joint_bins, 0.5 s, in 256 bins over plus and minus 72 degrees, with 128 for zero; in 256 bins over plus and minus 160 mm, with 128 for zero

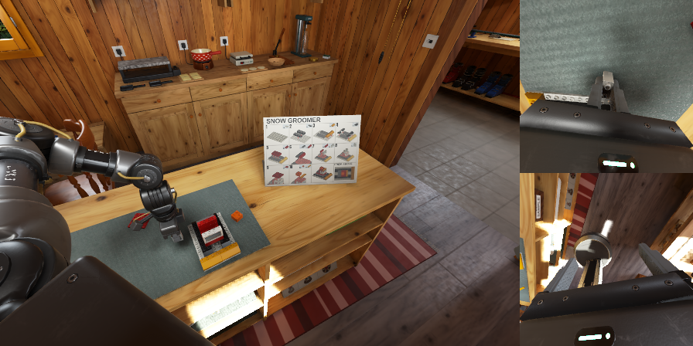R joints 136 40 -120 116 -78 31 159, 460 -305 381, 0 0 -100, 0 -100 0, 110. L joints 87 73 -123 114 -57 -15 87, 346 484 35, 0 0 -100, 63 77 0, 14. Torso joints 788. Base. Head 28 42. Camera 124 39 690, 66 35 -67, 47 -88 0

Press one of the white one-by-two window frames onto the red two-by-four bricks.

128 128 128 128 128 128 128 255 147 122 137 142 103 139 103 17 128 128 128 128 128 128
